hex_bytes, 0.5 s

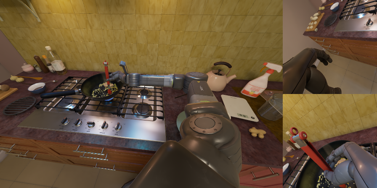R -220 381 577, -93 37 1, 3 5 100, 7, tips 14 34 124, 23 55 125, 6 57 124, -10 43 56, -22 42 51. L -485 345 -21, 0 100 0, 72 0 -70, 68, tips 15 -5 125, 24 -88 125, 7 -89 126, -10 -41 66, -22 -39 59. Base. Head -46 42. Camera 569, 0 67 74, 100 0 0

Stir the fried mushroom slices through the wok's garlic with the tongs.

86A70A922800800800FFF8008008008008008008008008008008008008008008008008008008008008004A2800800800800800800800800800800800800800800800800800800800800
